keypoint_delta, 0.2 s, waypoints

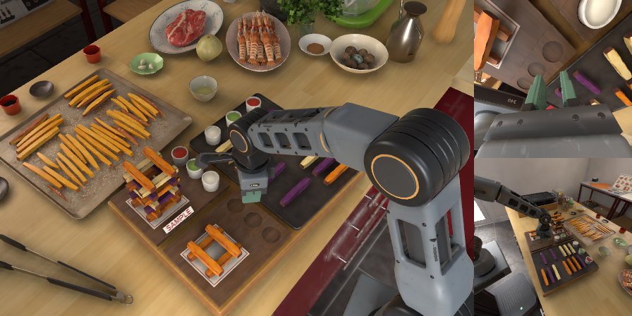R 24 813 567, -1 100 -1, -12 1 99, 26. Camera 930, 0 78 63, 100 1 0

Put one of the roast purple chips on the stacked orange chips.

R513505518506501504491500501
